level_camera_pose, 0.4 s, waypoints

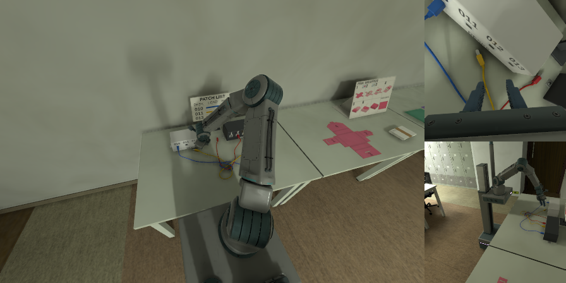R -61 715 595, -6 93 35, 49 -28 82, 38. Base. Camera 813, 0 76 65, 100 0 0
R485679399494593535549472582038 B500500500

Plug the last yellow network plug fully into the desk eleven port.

R471689403490592538539468587038
